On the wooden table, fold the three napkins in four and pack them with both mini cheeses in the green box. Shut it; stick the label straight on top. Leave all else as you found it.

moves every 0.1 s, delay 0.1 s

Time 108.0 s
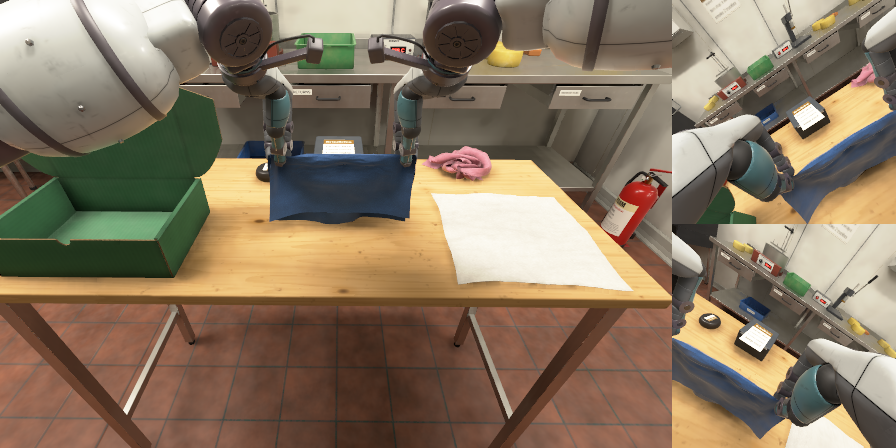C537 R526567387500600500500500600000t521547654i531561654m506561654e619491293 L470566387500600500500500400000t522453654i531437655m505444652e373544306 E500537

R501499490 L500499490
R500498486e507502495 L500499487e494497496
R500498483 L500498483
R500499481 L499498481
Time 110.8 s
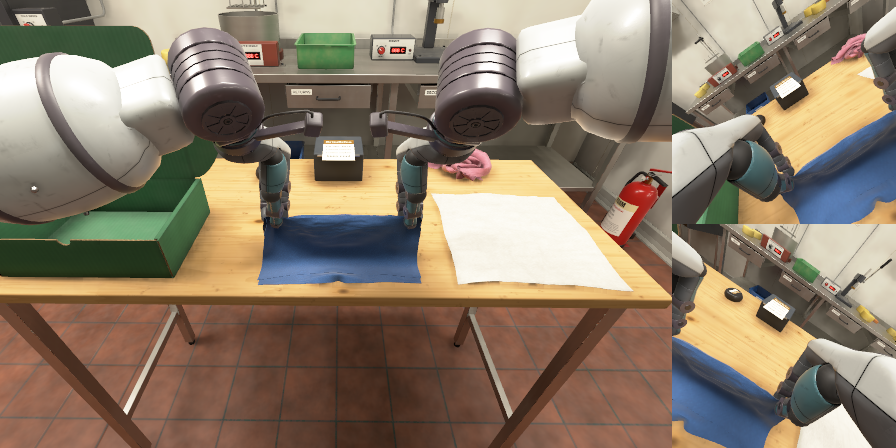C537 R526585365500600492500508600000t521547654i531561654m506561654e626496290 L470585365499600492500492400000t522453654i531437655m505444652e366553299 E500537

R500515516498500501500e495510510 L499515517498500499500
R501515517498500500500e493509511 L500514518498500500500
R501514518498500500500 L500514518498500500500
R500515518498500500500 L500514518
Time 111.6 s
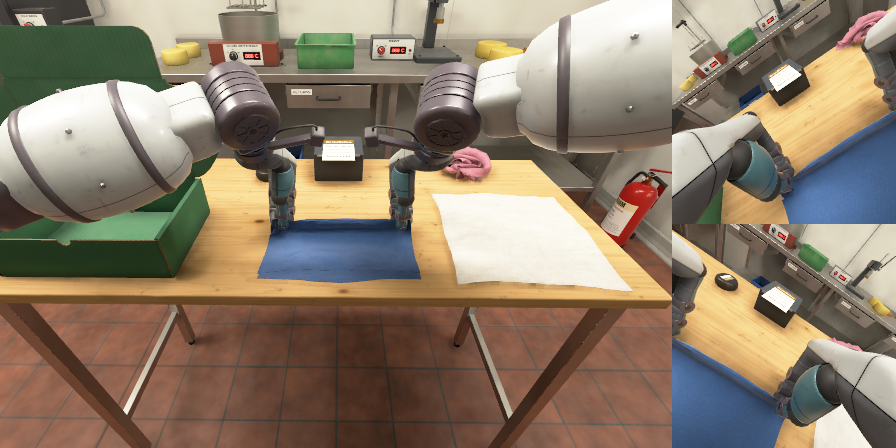C537 R526597379500599486500514599000t521547654i531561654m506561654e619503299 L470596379500599486500486401000t522453654i531437655m505444652e371557303 E500537

R500506509 L499506508
R500504506 L499503506
R500502503500500500500 L500502503
L500500501
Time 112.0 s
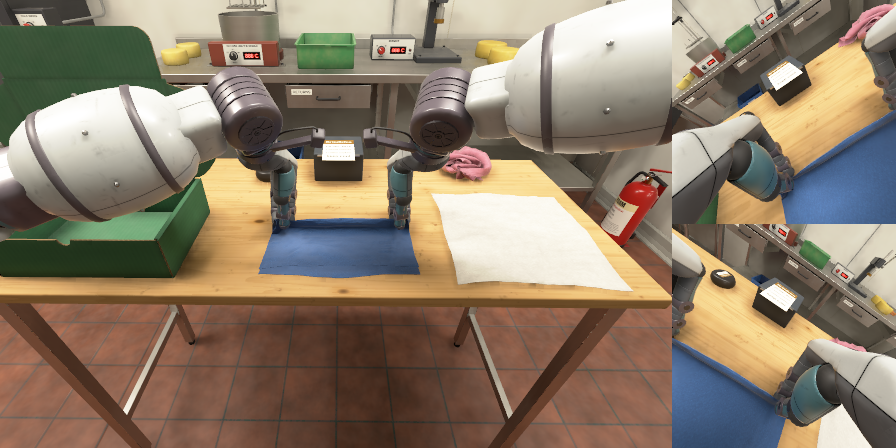C537 R526599382500599485500515599000t521547654i531561654m506561654e618504300 L470598382500599485500485401000t522453654i531437655m505444652e372557304 E500537

L500500500
hold
Rt504534485i498479490m500491495 Lt503466485m502505497
Rt503521491i498491495m500501498 Lt502480491i498510495m501496499
Rt501494499i500515501m500518501 Lt500507499i499486501m500476503
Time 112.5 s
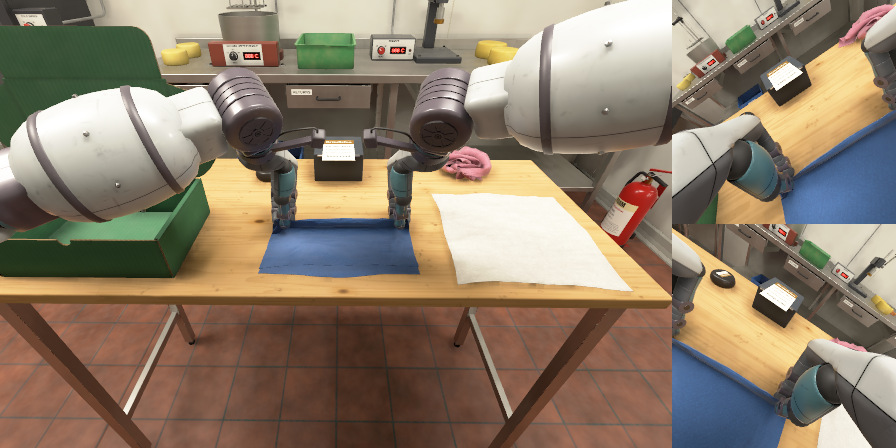C537 R526599382500599485500515599000t520547653i530562655m506561654e617504300 L470598382500599485500485401000t522453654i531437655m505444652e372558304 E500537

Rt501473501i501530501m500531502 Lt499525500i499473501m500462504
Rt502468501i500529500m500527501 Lt500531500i499469499m501469502
Rt500476500i500521499m500517499 Lt499523500i499479498m501484499
Rt500492499i500510499m500509499 Lt500509500i500490499m501493499
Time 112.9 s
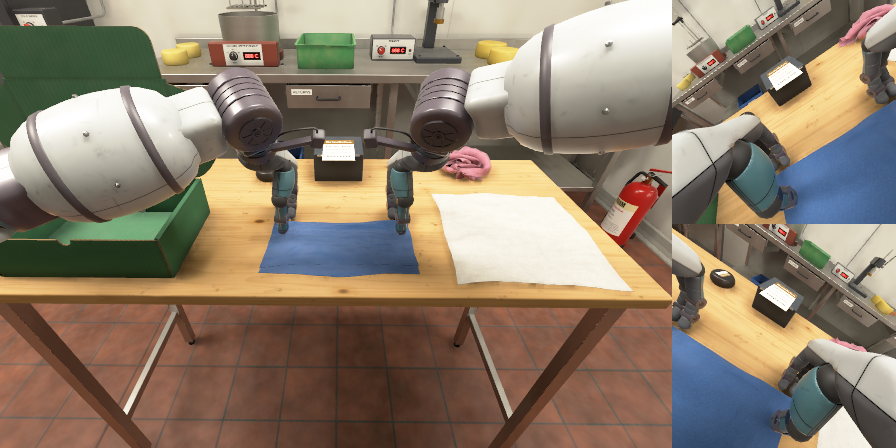C537 R526599382500599485500515599047t521523654i530590655m506590655e618504300 L470598382500599485500485401047t521476653i530409655m506408655e372558304 E500537

Ri500504500
hold
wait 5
R500499500 L500499500
R500496501 L500496501
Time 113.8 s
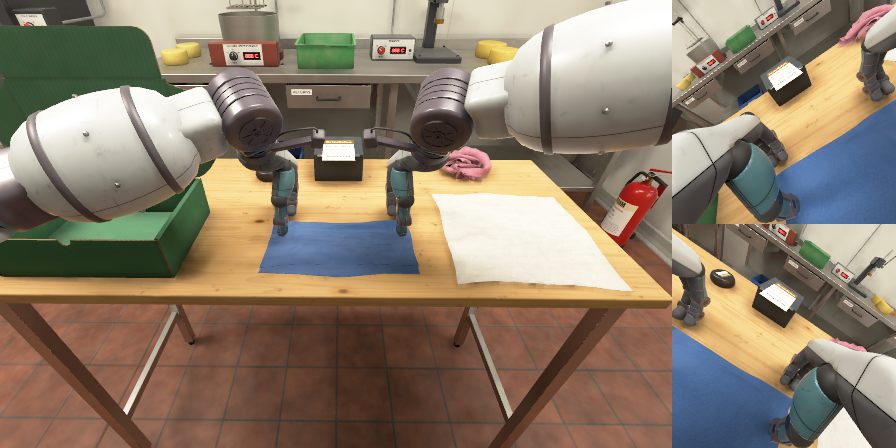C537 R526599382500599485500515599056t521520653i530596655m506596654e617504300 L470598382500599485500485401056t521481654i530403655m506404655e372558304 E500537

R500492502 L500493502
R500488501501500500500 L500488502501500500500
R500485500503500500500e504496495 L500484501503500500500e498491500
R500483499504500500500e505496494 L500482499504500500500e497490499
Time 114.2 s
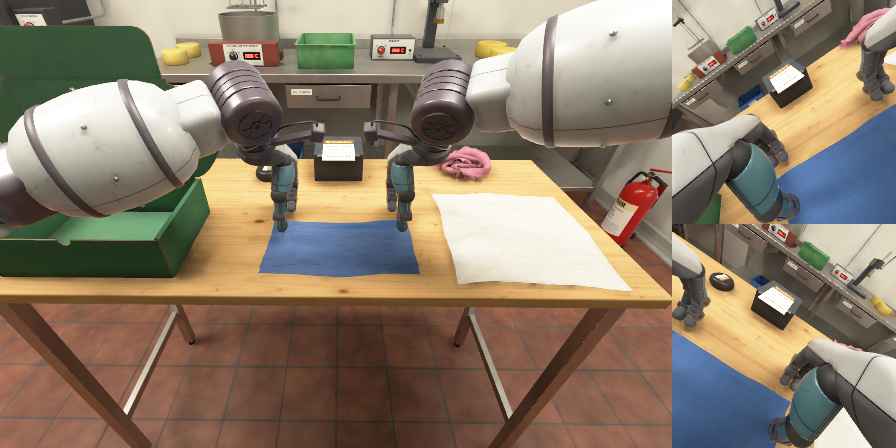C537 R526596382500599486500514599056t521520653i530596655m506596654e618502300 L470595382500599486500486401056t521481654i530403655m506404655e372557304 E500537

R500482498504500500500 L500482498504500500500e497492499
R500482497504500500500 L500482497504500500500e496493498
R500483497503500500500 L500484497503500500500
R500486497503500500500 L500487497503500500500
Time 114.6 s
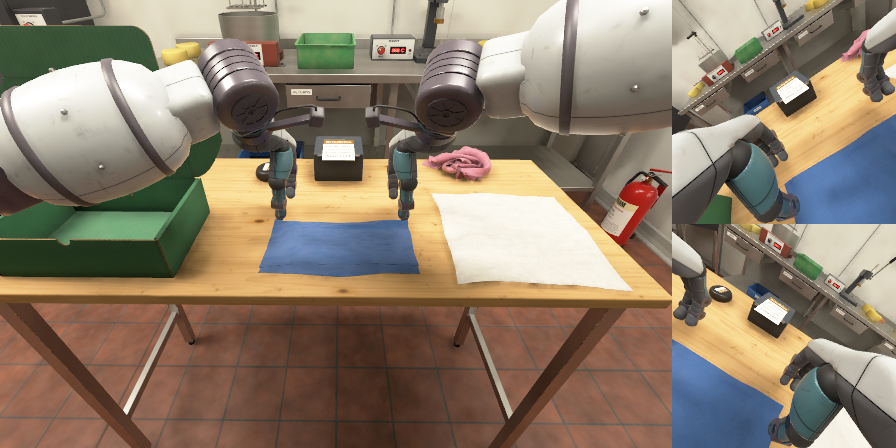C537 R526588382500600492500508600056t521520653i530596655m506596654e620500297 L470587382500600492500492400056t521481654i530403655m506404655e371553304 E500537

R500490497502500500500 L500490498
L500494499501500500500
R500499500
L500501500
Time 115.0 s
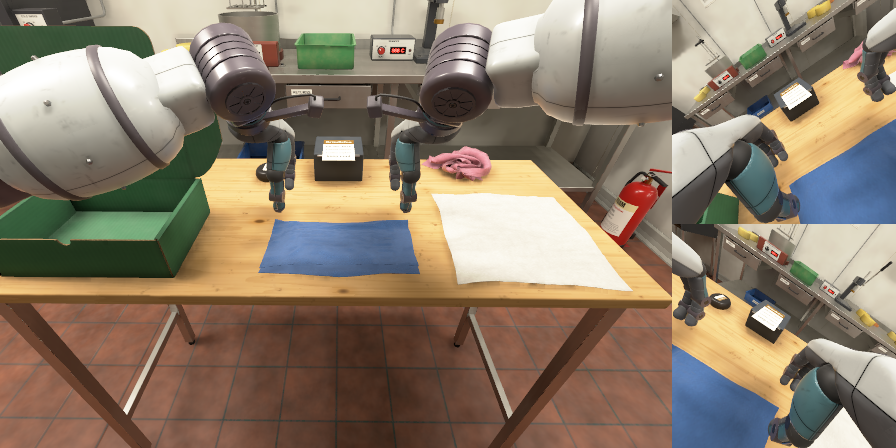C537 R526584381500600495500505600056t521520653i530596655m506597654e621498295 L470583381500600495500495400056t521481654i530403655m506404655e370551303 E500537

hold
hold
R501499500
R502499501
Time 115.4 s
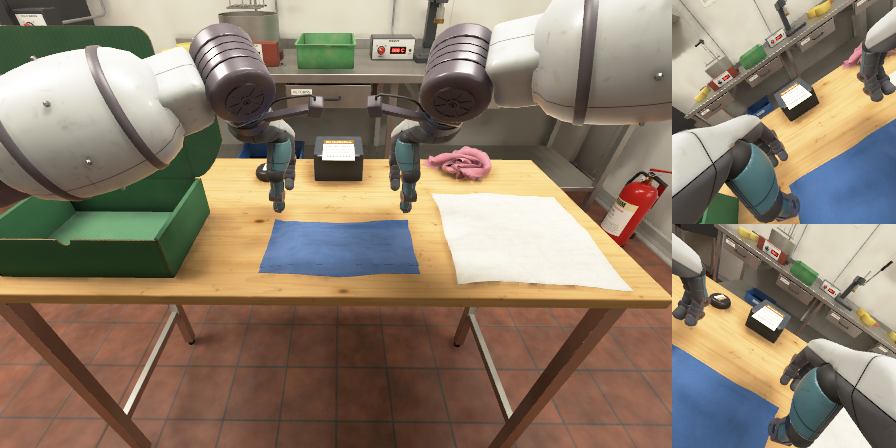C537 R526584381500600495500505600056t521520653i530596655m506597654e621498295 L470583381500600495500495400056t521481654i530403655m506404655e370551303 E500537

R504498501501501499500
R507497501
R509496502501501499500
R512495502501501499500
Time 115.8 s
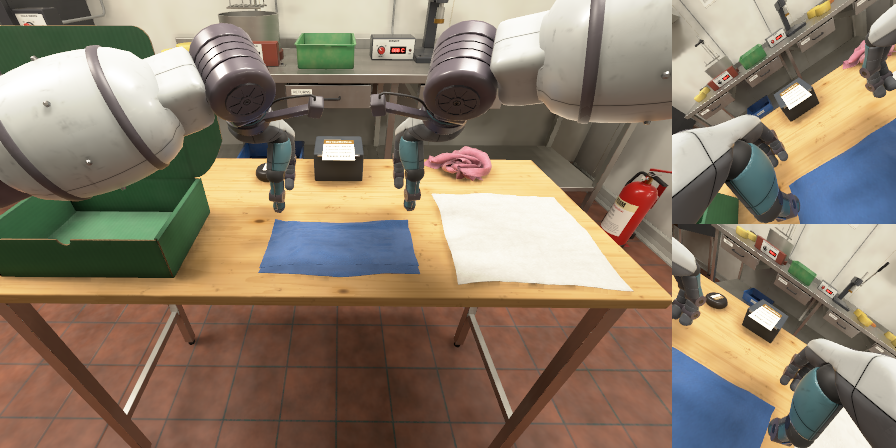C537 R528583381501600496501504600056t521520653i530596655m506597654e622497294 L470583381500600495500495400056t521481654i530403655m506404655e370551303 E500537

R514494502501501499500e504492492
R516492503501501498500e504490491
R518491503501501498500e505492491
R520491503502502498500e507493489
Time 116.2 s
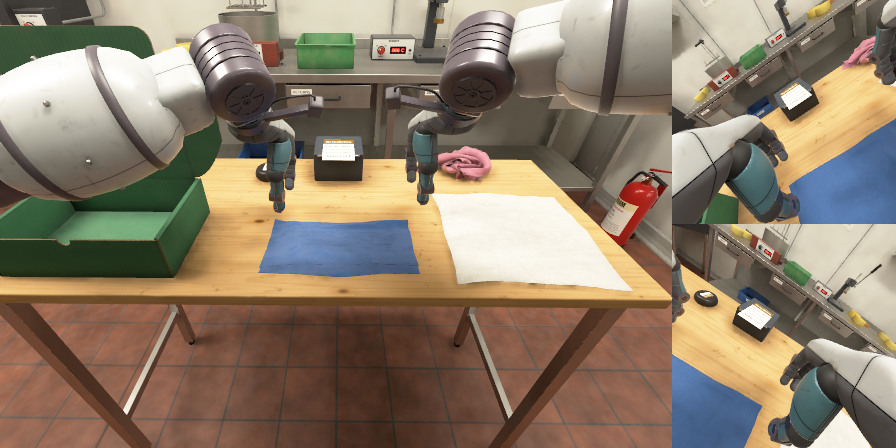C537 R535580383503600497503503600056t521520653i530596655m506597654e623495291 L470583381500600495500495400056t521481654i530403655m506404655e370551303 E500537

R523490503502502498500e507492488
R525488503502502498500e508491486
R527487502502502498500e508490485
R529487501502503497500e508491485
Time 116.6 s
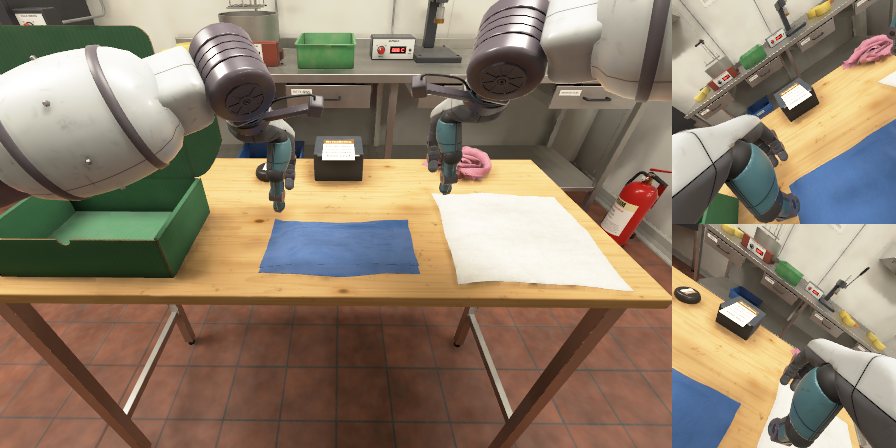C537 R547575384506600500506499600056t521520653i530596655m506597654e628490284 L470583381500600495500495400056t521481654i530403655m506404655e370551303 E500537

R530485501502503497500e509490483
R532485501502503497500e510491482
R534485500502503497500e510491481
R536484499502503497500e511492479
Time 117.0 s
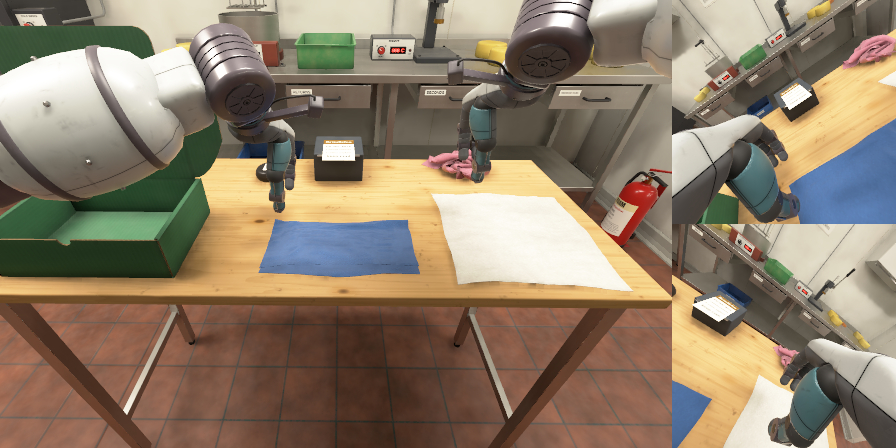C537 R561568385510599503510496599056t521520653i530596655m506597654e632487276 L470583381500600495500495400056t521481654i530403655m506404655e370551303 E500537

R537484498502504498500e511491477
R538484497502504498500e511492477
R539483496502504497500e512493476
R540483494502504497500e512494475
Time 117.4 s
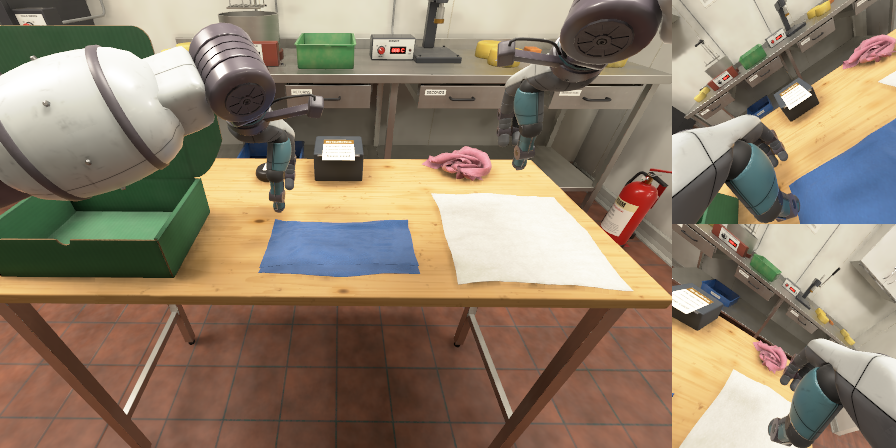C537 R575562384512599506515493599056t521520653i530596655m506597654e636484269 L470583381500600495500495400056t521481654i530403655m506404655e370551303 E500537

R541484493502504498500e512495473
R541484491502504499500e512496472
R541485490501504499500e513498472
R541486489501504499500e513500473
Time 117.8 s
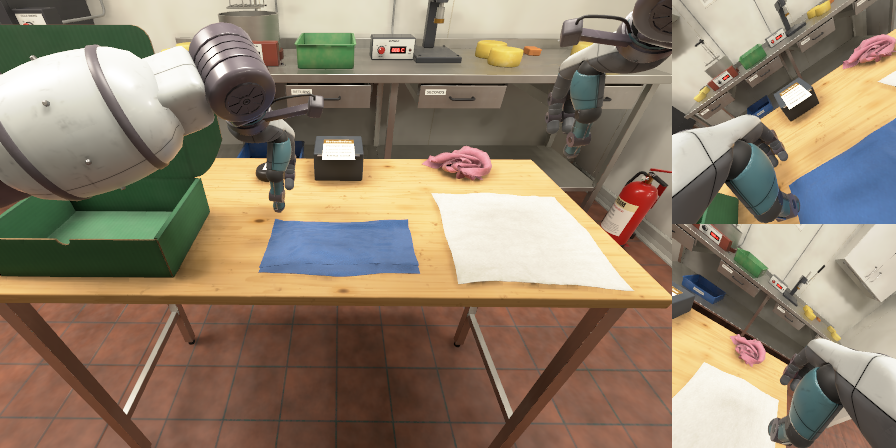C537 R593555381515599508520489597056t521520653i530596655m506597654e642482257 L470583381500600495500495400056t521481654i530403655m506404655e370551303 E500537

R541488488501503499500e513501472
R540489487502503499500e512502471
R539490486502504499500e512504472
R538492485501504500500e512507473
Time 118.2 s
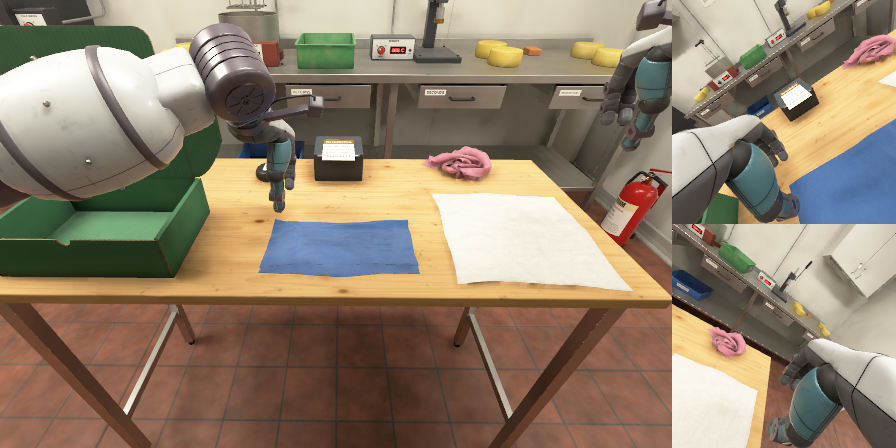C537 R610550376516598510525487596056t521520653i530596655m506597654e648483245 L470583381500600495500495400056t521481654i530403655m506404655e370551303 E500537

R537493485501503501500e512508473
R536496484501503501500e512510473
R534498484501503501500e512512474
R531501484501502501500e511514476
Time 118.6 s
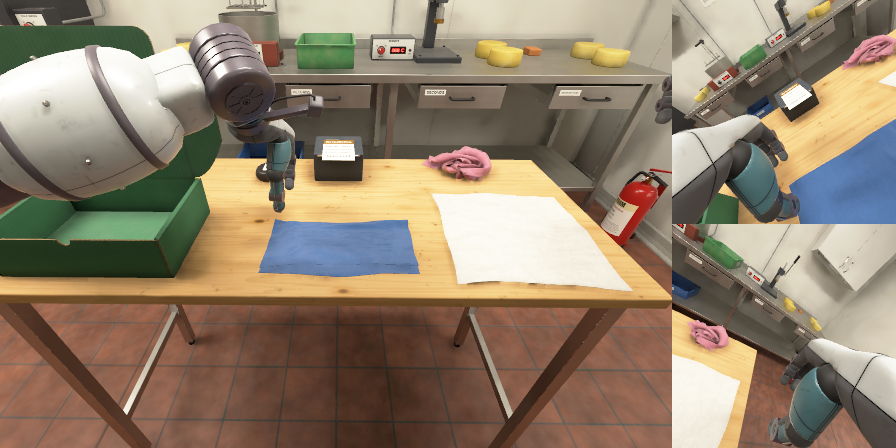C537 R626547369515598511530485594056t521520653i530596655m506597654e654488232 L470583381500600495500495400056t521481654i530403655m506404655e370551303 E500537

R529502485501502502500e511516477
R527503485e510516478
R524505486500501502500e510518480
R521508487500501503500e509518482
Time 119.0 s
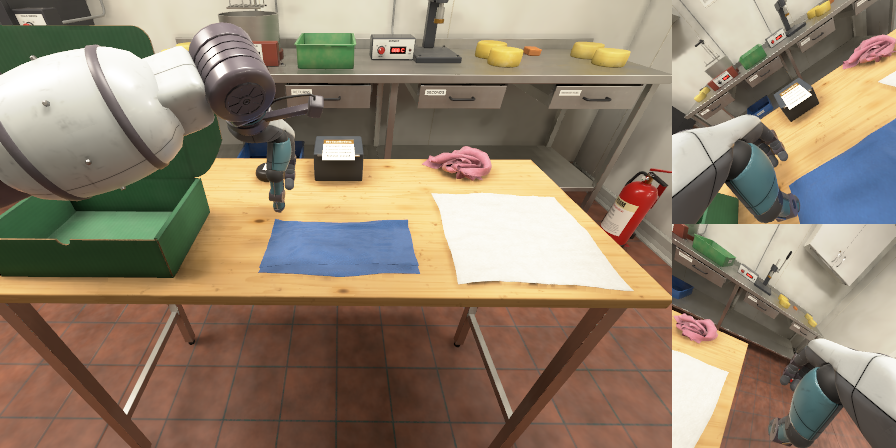C537 R638548363512599512532485593056t521520653i530596655m506597654e659495222 L470583381500600495500495400056t521481654i530403655m506404655e370551303 E500537

R519509488501500503500e509520483
R517511489501500503500e508521485
R516513490500501503500e508523488
R515515491499501503500e507524491
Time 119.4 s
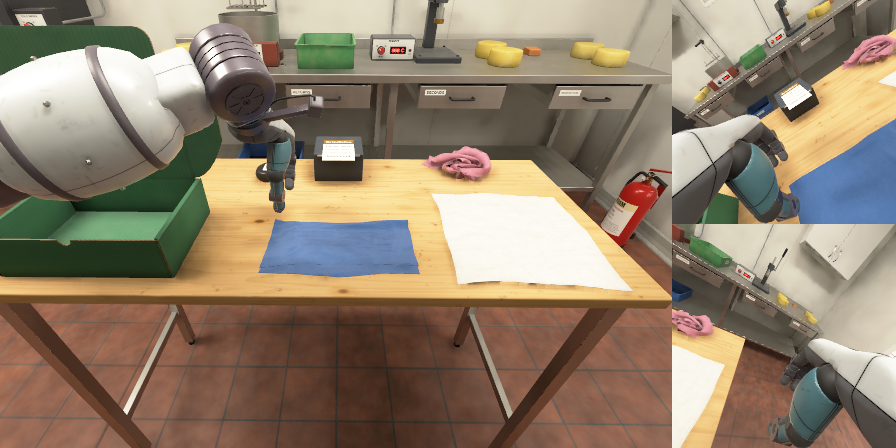C537 R647553357506599513534485593056t521520653i530596655m506597654e664507214 L470583381500600495500495400056t521481654i530403655m506404655e370551303 E500537

R513516493499501503500e507525493
R511519494499501503500e506525495
R509519495499501503500e506526496
R506520497498501503500e505526500
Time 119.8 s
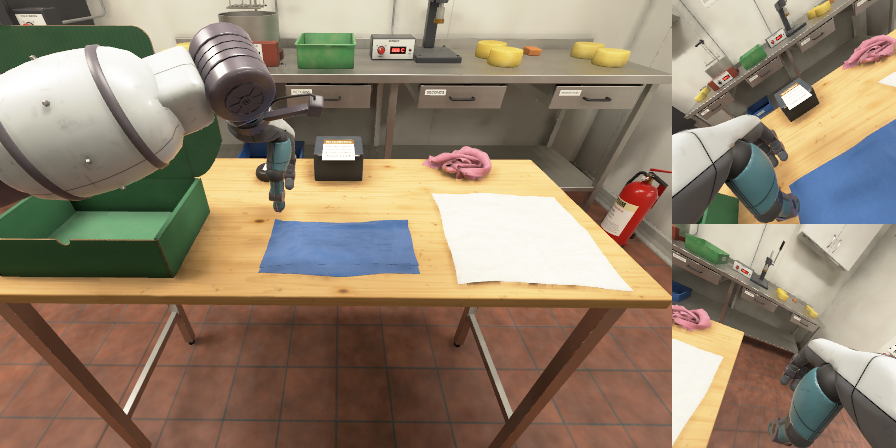C537 R652560355502599512536488593056t521520653i530596655m506597654e666515211 L470583381500600495500495400056t521481654i530403655m506404655e370551303 E500537

R503519499498500502500e504524503
R500520501498500502500e504526504
R497517503499499502500e503524506
R494518504499498503500e502523509
